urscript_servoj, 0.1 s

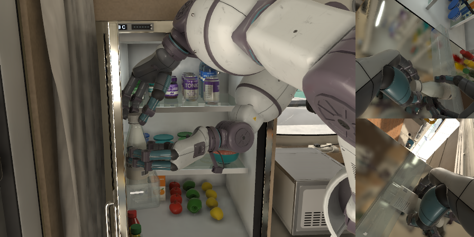R joints 162 -11 -123 112 -17 -45 81, 500 446 253, 85 52 2, -52 85 -1, 48, tips 21 23 153, 30 92 154, 6 92 154. L joints 25 129 17 116 99 -71 21, 503 445 345, 7 44 -90, -100 9 -4, 30, tips 21 -33 154, 34 -84 155, 9 -83 155. Torso joints 547. Camera -65 923 498, 66 -72 -22, -74 -67 -1
servoj([2.8267, -0.1859, -2.1387, 1.9539, -0.2972, -0.7863, 1.4176]) # right
rq_move(152) # right
set_thumb([0.021, 0.023, 0.153]) # right
set_index([0.030, 0.092, 0.154]) # right
set_middle([0.006, 0.092, 0.154]) # right
servoj([0.4313, 2.2442, 0.2968, 2.0247, 1.7350, -1.2435, 0.3708]) # left
rq_move(190) # left
set_thumb([0.021, -0.033, 0.154]) # left
set_index([0.034, -0.084, 0.155]) # left
set_middle([0.009, -0.083, 0.155]) # left
set_torso([0.547])

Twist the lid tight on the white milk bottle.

servoj([2.8255, -0.1851, -2.1389, 1.9533, -0.2988, -0.7864, 1.4181]) # right
rq_move(184) # right
set_thumb([0.024, 0.055, 0.145]) # right
set_index([0.029, 0.070, 0.149]) # right
set_middle([0.006, 0.081, 0.151]) # right
rq_move(228) # left
set_thumb([0.023, -0.057, 0.147]) # left
set_index([0.033, -0.070, 0.152]) # left
set_middle([0.009, -0.073, 0.151]) # left
